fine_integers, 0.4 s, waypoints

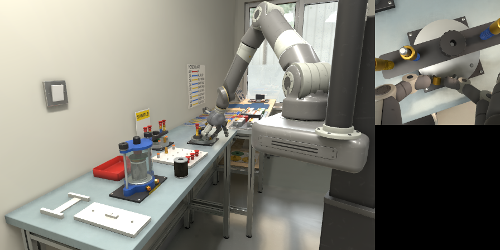R 626 -243 882, 39 0 -92, 1 -100 0, 24, tips 0 -25 158, 30 124 158, 0 22 160, -30 124 157. Base. Camera -173 772 1257, 67 -71 -22, -73 -69 -3
62594,-24331,88249,30788,96,6211,2404,0,-2515,15780,3034,12406,15763,0,2218,15968,-3034,12406,15738,0,0,0

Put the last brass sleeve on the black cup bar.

62601,-24337,88136,30776,88,6223,1579,0,-2015,15780,3034,12425,15768,0,1818,15966,-3034,12400,15737,4,0,0
